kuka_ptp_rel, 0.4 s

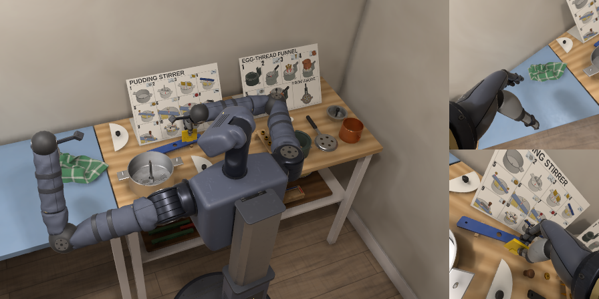R joints 86 27 -86 111 50 -96 91, 531 -58 146, 1 -1 -100, 98 -18 1, 3, tips 15 38 124, 24 55 125, 7 55 126, -10 42 56, -22 42 51. L joints 32 69 25 108 75 -115 10, 400 493 332, 0 0 -100, -100 0 0, 96, tips 15 12 123, 21 -106 124, 4 -106 125, -13 -107 122, -28 -104 102. Torso joints 700. Base. Camera -761 517 1520, 60 -35 -72, -45 -89 6

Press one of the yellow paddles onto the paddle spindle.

R: PTP_REL {A1 3.12, A2 -14.18, A3 -0.90, A4 -2.44, A5 2.73, A6 -5.41, A7 7.62}
R: GRIP(0.0)
L: PTP_REL {A1 -0.54, A2 -0.43, A3 0.61, A4 0.25, A5 -0.33, A6 -0.15, A7 -0.17}
SET_torso({t1 2.2})
